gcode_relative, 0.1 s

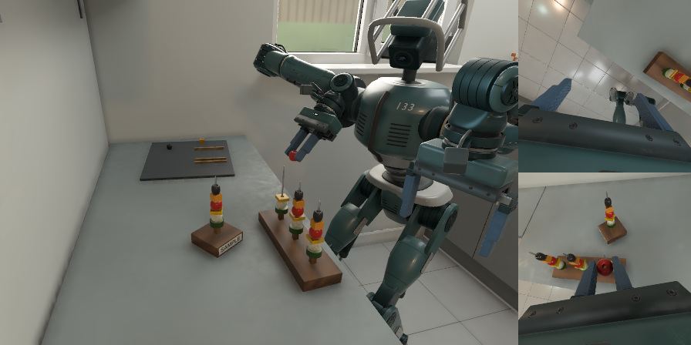R 459 -9 206, 71 -2 -70, -4 -100 -1, 27. L 512 381 232, 0 0 -100, 0 -100 0, 110. Base. Camera 989 547 508, -55 -72 -42, -80 59 3

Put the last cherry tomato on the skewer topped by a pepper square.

T1 G91 G1 X9.6 Y-0.5 Z-0.5 A0.0 B0.0 C0.0 S25.2
